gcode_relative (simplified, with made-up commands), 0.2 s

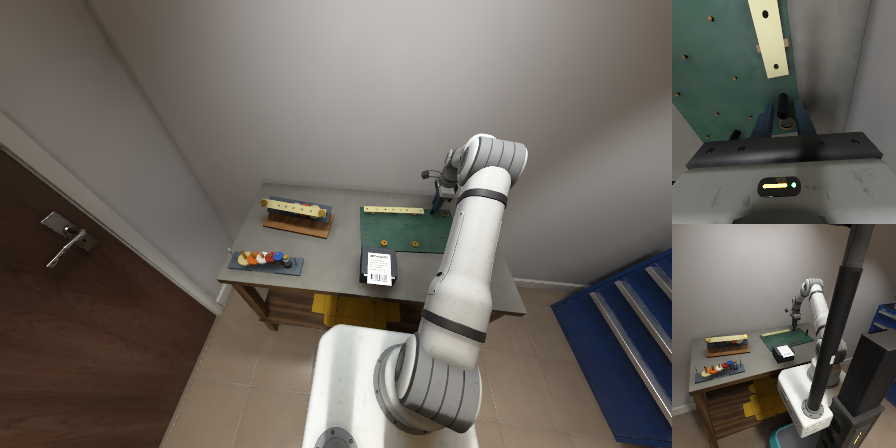R 713 -171 61, 0 0 -100, 100 -1 0, 29. Base. Head 8 51. Camera 0 160 746, 63 8 -77, 13 -99 0

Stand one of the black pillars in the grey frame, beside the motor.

G91 G1 X0.4 Y-0.1 Z-8.4
